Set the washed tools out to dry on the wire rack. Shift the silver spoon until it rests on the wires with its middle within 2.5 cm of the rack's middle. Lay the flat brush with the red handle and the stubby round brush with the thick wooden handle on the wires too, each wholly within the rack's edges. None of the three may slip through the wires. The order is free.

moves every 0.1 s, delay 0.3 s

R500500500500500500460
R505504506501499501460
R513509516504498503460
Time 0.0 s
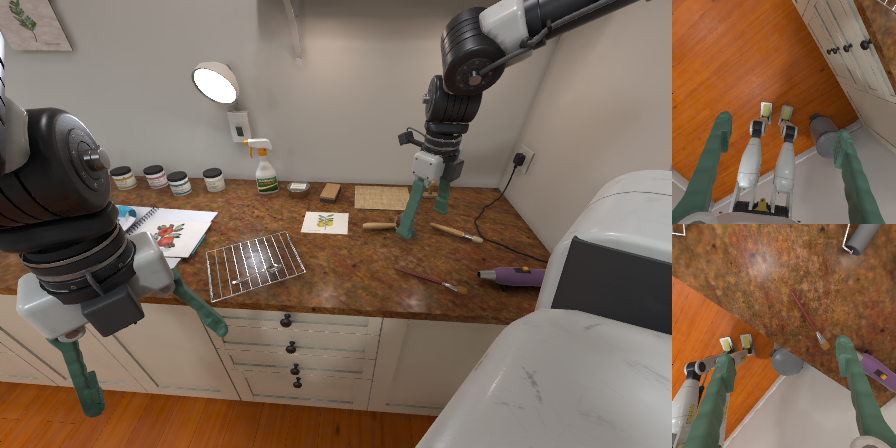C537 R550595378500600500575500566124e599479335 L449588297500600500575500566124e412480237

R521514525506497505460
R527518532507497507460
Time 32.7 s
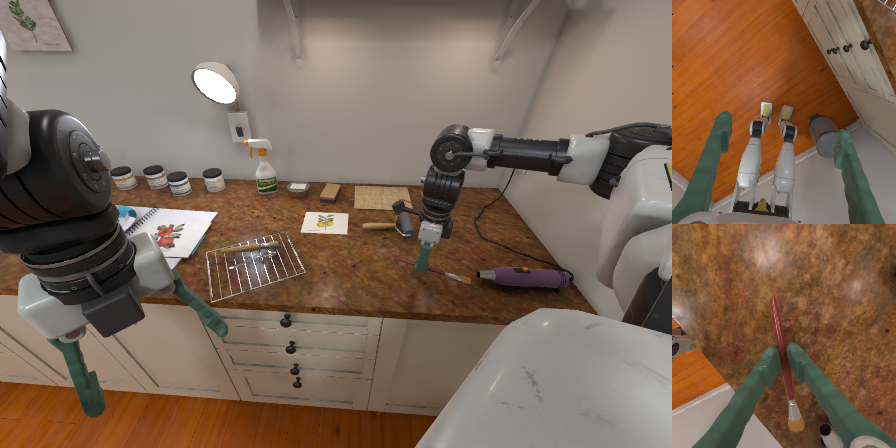C537 R560641388500600500540500592009e619548352 L449588297500600500575500566124e412480237

hold
R499500500
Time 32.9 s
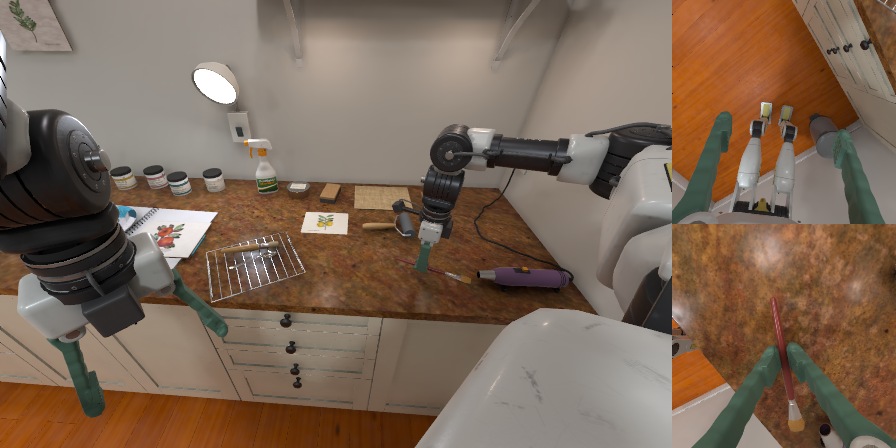C537 R560641389500600500540500592009e619548353 L449588297500600500575500566124e412480237

R487499499500498500500
R472497499500494500500e480497514
R459496499500492499500e469494520
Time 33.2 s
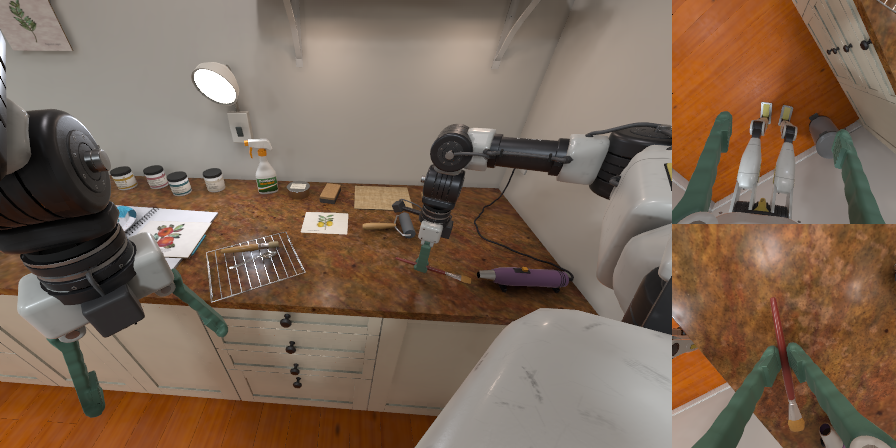C537 R560641389500600500540500592009e619548352 L449588297500600500575500566124e412480237

R450494499500490500500e462492522
R447495498499489500500e458487521
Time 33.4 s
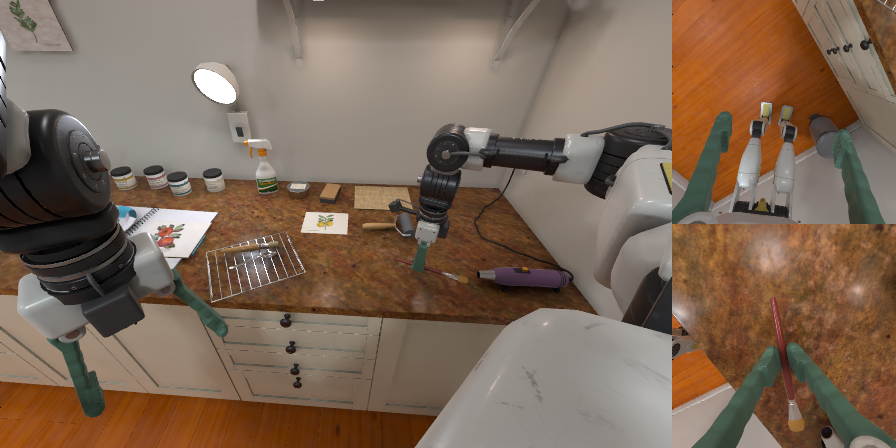C537 R556640388500600500538500592009e617548353 L449588297500600500575500566124e412480237

R446495498500489500500e453482520
R446494498500489500500e451477517
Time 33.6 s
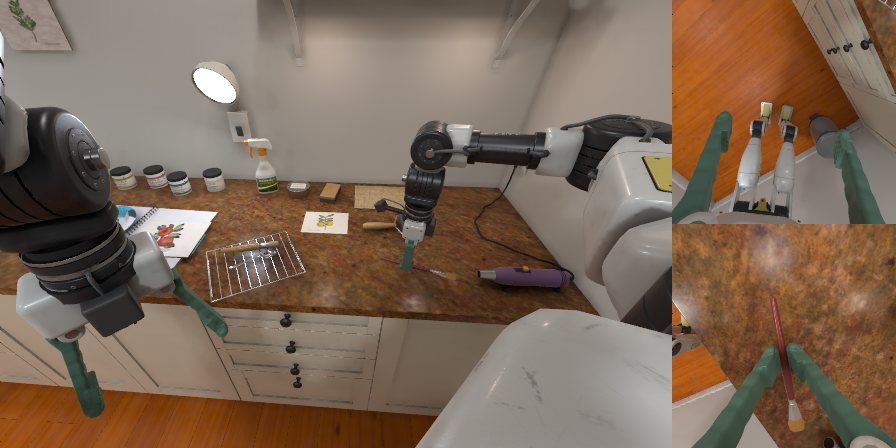C537 R547639388500600500532500595009e611546357 L449587297500600500575500566124e412479237

R446494498500490500500e450474513
R446494498500490501500e448473510
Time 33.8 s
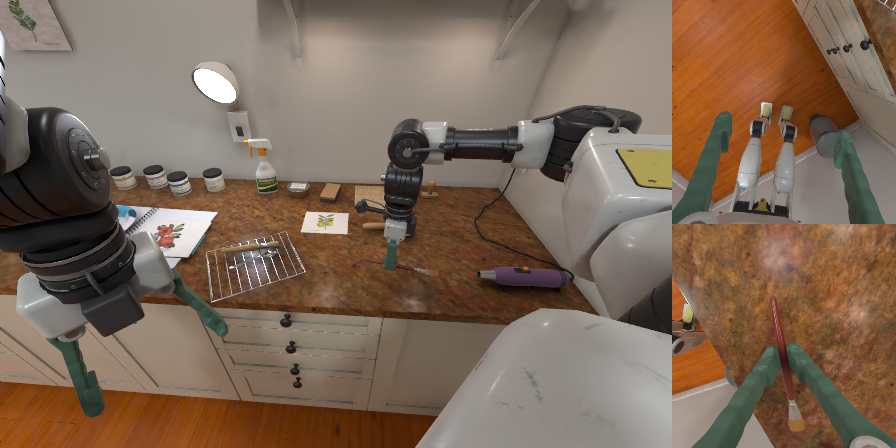C537 R535638388500600500523500597009e601544362 L449588297500600500575500566124e412480237

R446494499500489501500e448477506
R447494499500489500500e447485503
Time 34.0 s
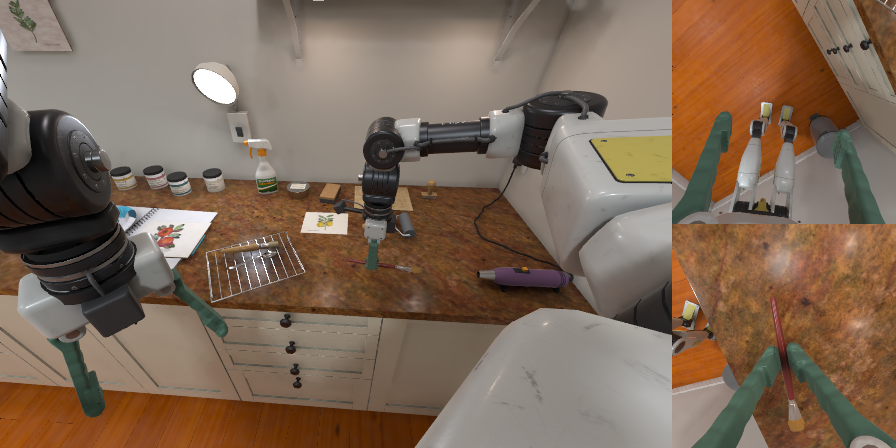C537 R523637387501600500515500599009e590539366 L449588297500600500575500566124e412480237

R447494498500489500500
R447495498500489501500
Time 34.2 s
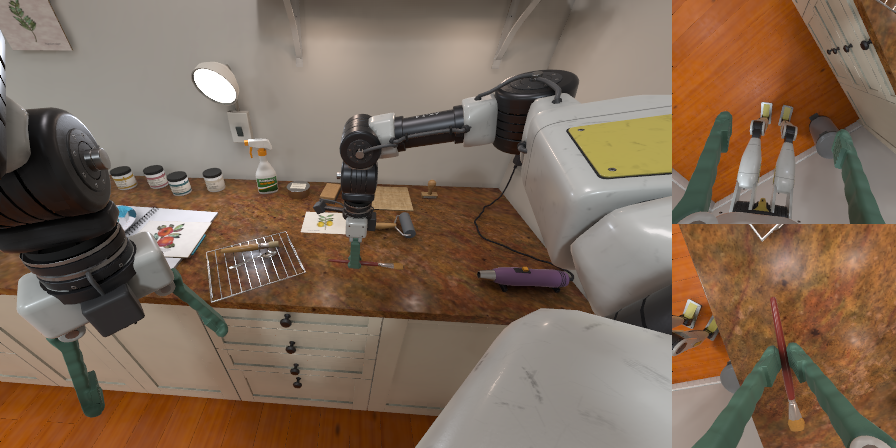C537 R511636387500600500508500600009e579533368 L449588297500600500575500566124e412479237

R447495498501489501500
R446494499501489501500
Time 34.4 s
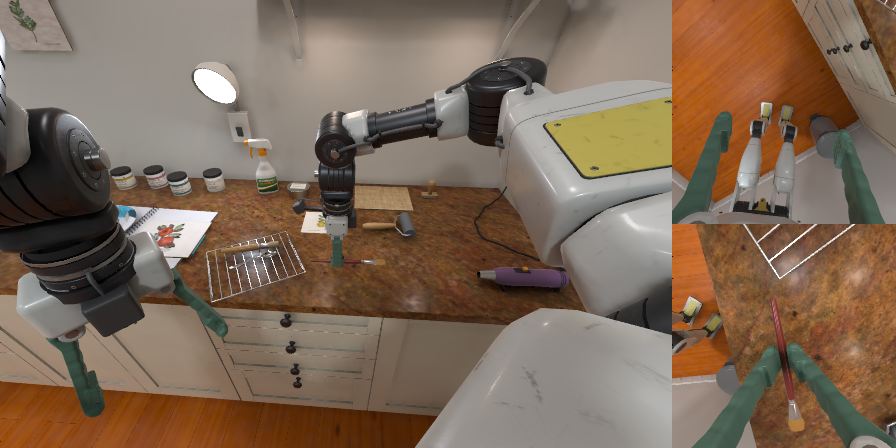C537 R500634387501600499499501600009e566529369 L449588297500600500575500566124e412480237

R446494498500489500500e446497488
R446495498500490500500e444497484
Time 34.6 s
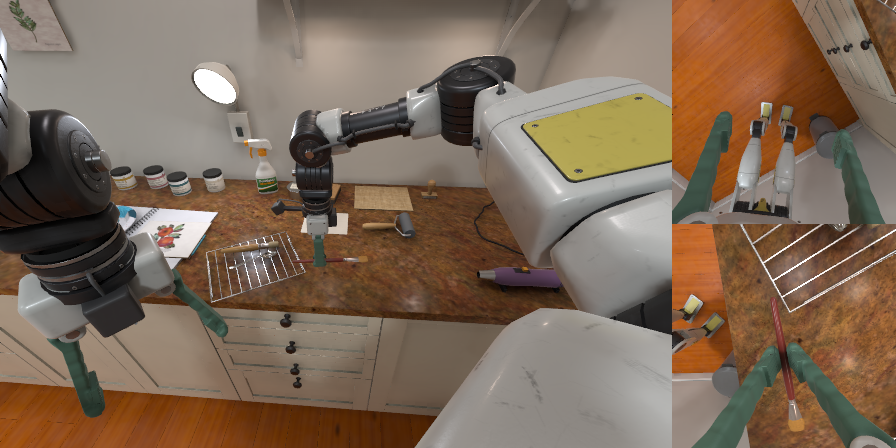C537 R488633386500600499491501600009e555529369 L449588297500600500575500566124e412480237

R446495498501490500500
R447498498501489501500
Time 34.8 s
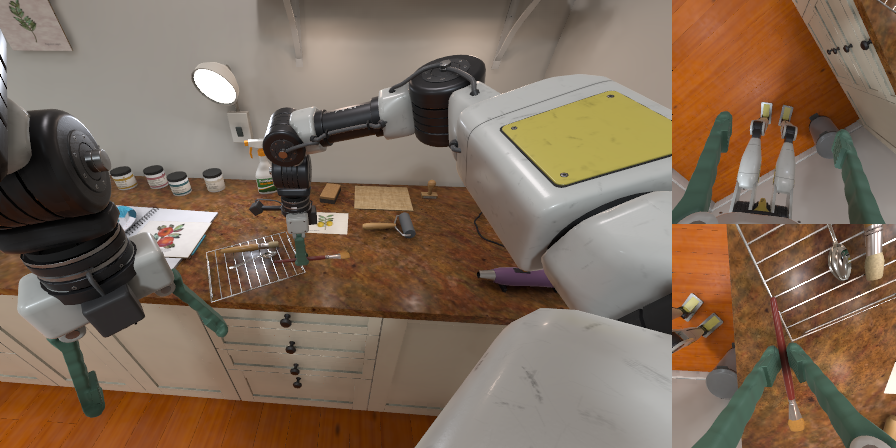C537 R476632386500600499482501598009e544529367 L449588297500600500575500566124e412480237

R450503498501489501500
R457511499501491501500
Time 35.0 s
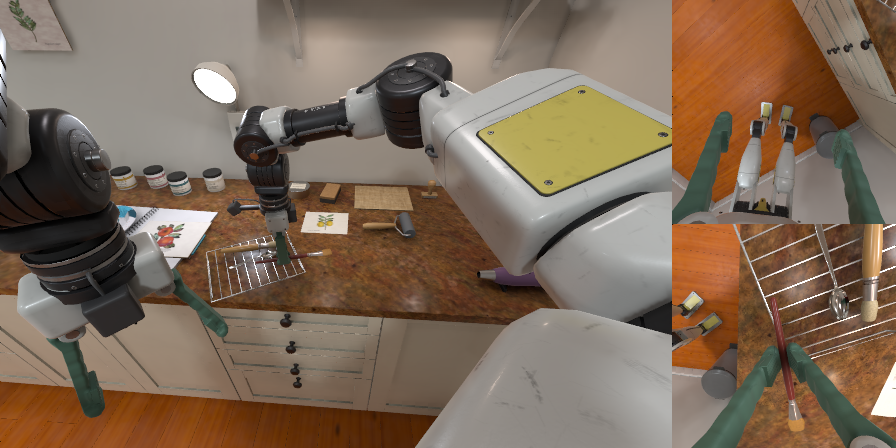C537 R464631385501600499475501597009e531528364 L449588297500600500575500566124e412480237

R466519500501494500500
R480525500501496500500
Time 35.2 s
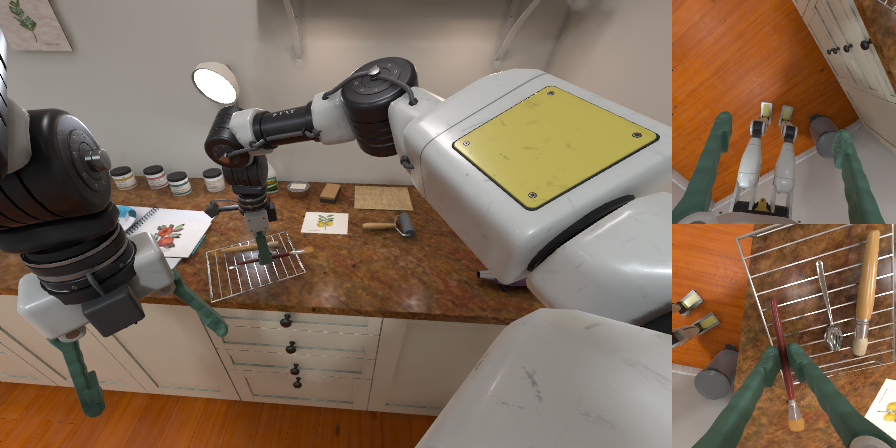C537 R453631385500600499467501594009e519529359 L449588297500600500575500566124e412480237

R492527501
R499524501
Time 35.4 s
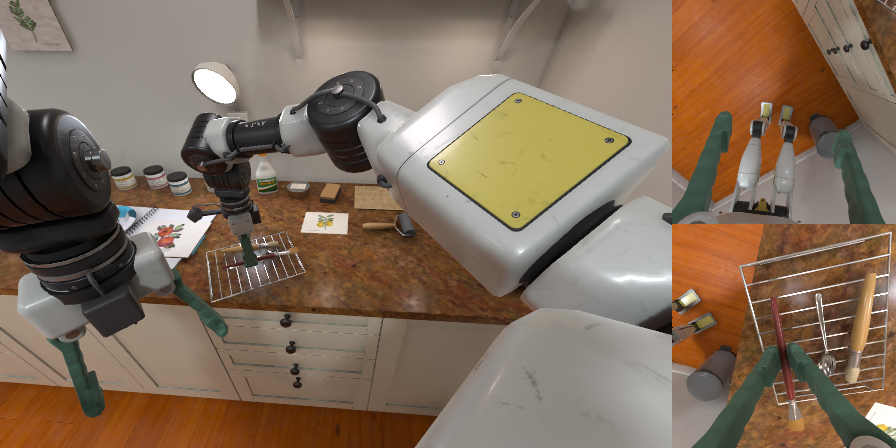C537 R444634384500600499461501592009e508532352 L449588297500600500575500566124e412480237

R501519501
R501510501
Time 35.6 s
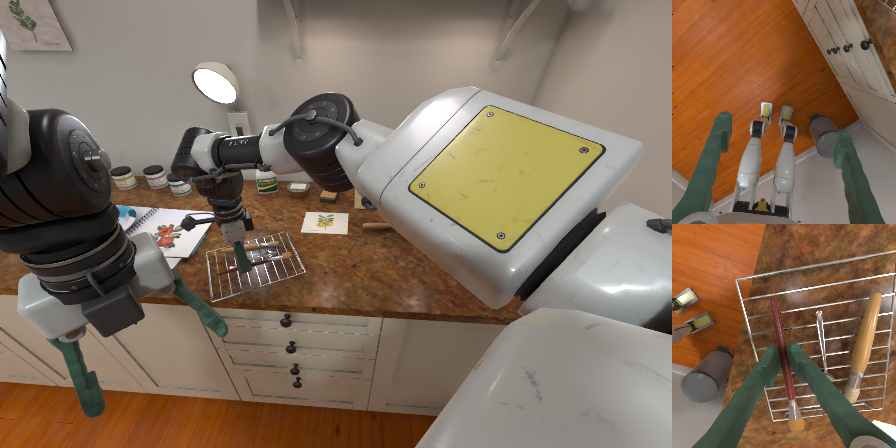C537 R440639384501600500458501591009e500538347 L449588297500600500575500566124e413480237

R501504500
hold
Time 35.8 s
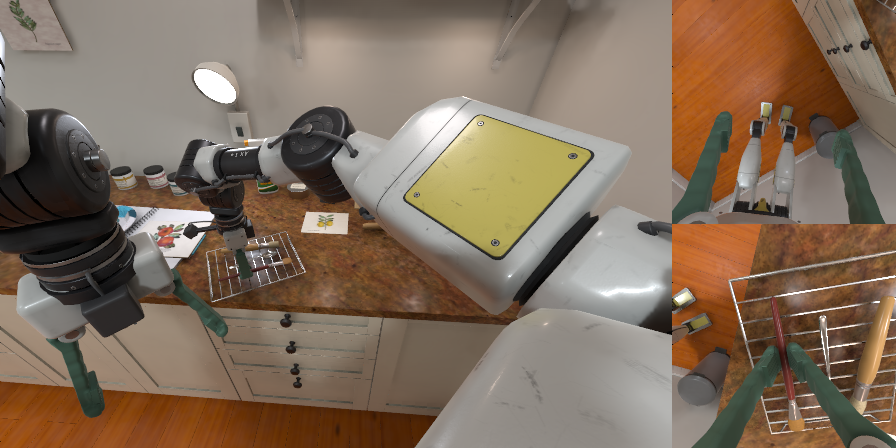C537 R440644384500600500458500591009e499542346 L449588297500600500575500566124e412480237

hold
R500499500500500500531
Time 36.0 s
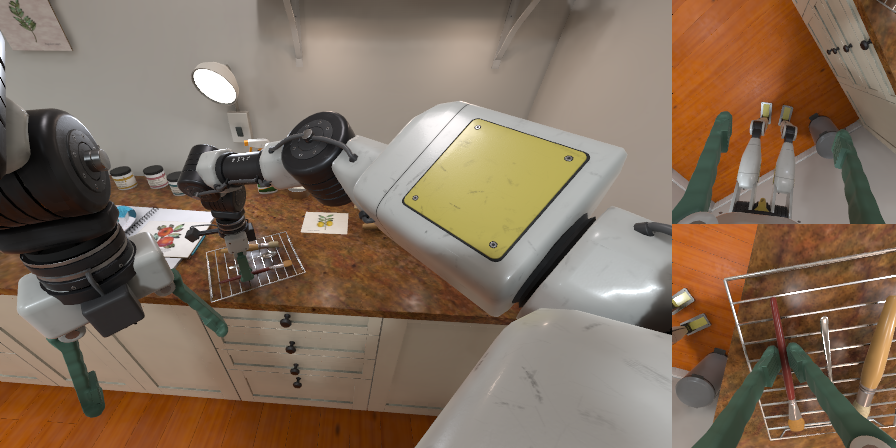C537 R440646384500600500458500591009e499544347 L449588297500600500575500566124e412480237

R500498500
hold
R500497500
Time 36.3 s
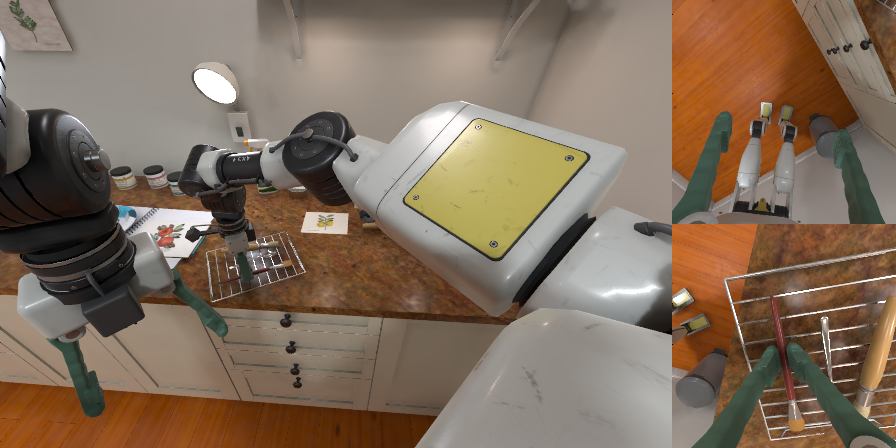C537 R440646384500600500458500591009e499543347 L449588297500600500575500566124e412480237

R500487499
R502473499
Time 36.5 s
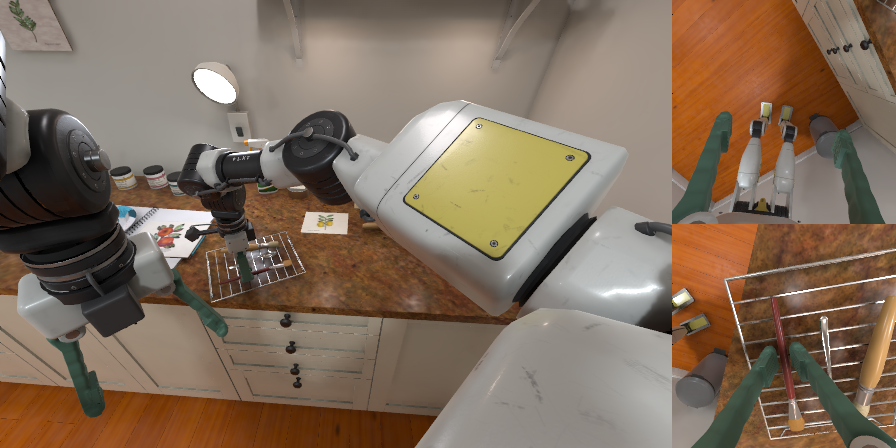C537 R440645384500600500458500591022e499543347 L449588297500600500575500566124e412480237

R506462495
R510458491
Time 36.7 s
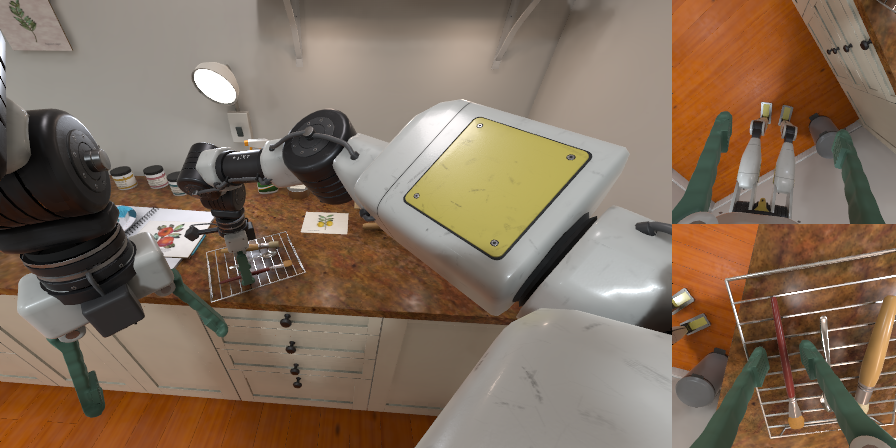C537 R440644384500600500458500591040e499543347 L449588297500600500575500566124e412480237

R513459488
R515464486e524468510
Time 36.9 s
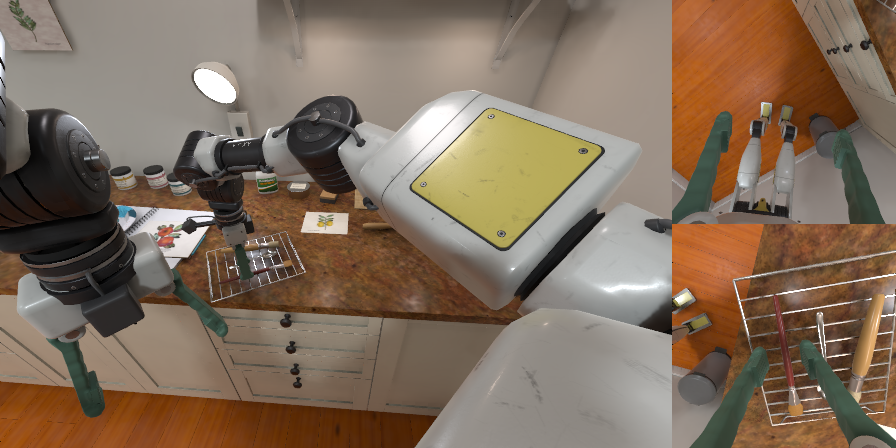C537 R441637384500600500459500591040e501539348 L449588297500600500575500566124e412480237

R515470486e521467506
R514476487
